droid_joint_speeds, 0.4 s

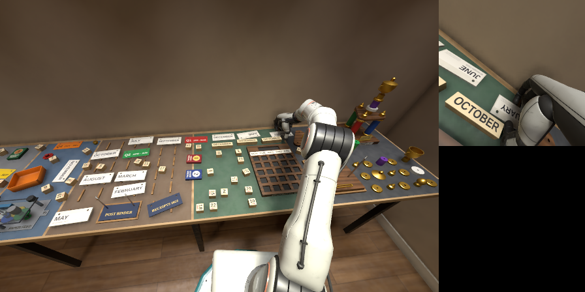R joints 21 51 62 19 46 -64, 834 -194 763, 0 1 -100, 98 21 0, 29, tips 22 32 157, 23 101 158, 9 62 98, -14 58 87, -30 56 79. Torso joints 362. Base. Camera 25 158 1433, 72 2 -70, 3 -100 0

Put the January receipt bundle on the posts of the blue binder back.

[0.00, -0.01, 0.00, -0.01, 0.01, 0.00, 0.90, 0.002, 0.005, -0.003, 0.001, -0.004, -0.002, 0.000, 0.001, -0.010, 0.001, 0.002, -0.008, 0.000, 0.002, -0.003, 0.000, 0.000, 0.000, 0.000]
